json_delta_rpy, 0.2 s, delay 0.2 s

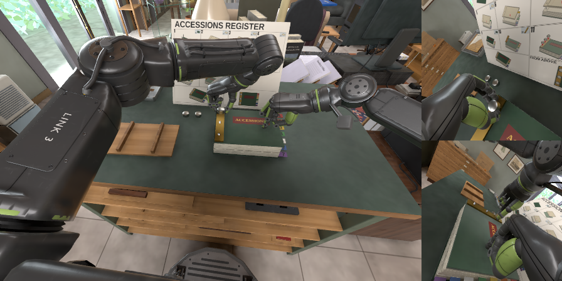R 496 -116 69, 7 35 -93, 20 91 36, 0, tips 21 44 80, 17 48 124, 6 44 75, -10 40 66, -20 34 61. L 547 25 82, 0 0 -100, -43 -90 0, 18, tips 15 -31 125, 24 -63 126, 6 -65 126, -10 -40 66, -21 -39 59. Base. Head 7 49. Camera 98 8 431, 65 8 -75, 12 -99 0

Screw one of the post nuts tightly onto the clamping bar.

{"left": {"position": {"x": -0.9, "y": 0.6, "z": 0.0}, "rotation": {"roll": -0.3, "pitch": -0.1, "yaw": -23.8}, "grip": 0.02, "thumb": {"thumb_x": -0.1, "thumb_y": -1.2, "thumb_z": -0.3}, "index": {"index_x": 0.0, "index_y": 1.2, "index_z": -0.5}, "ring": {"ring_x": 0.0, "ring_y": 0.0, "ring_z": -1.8}}}
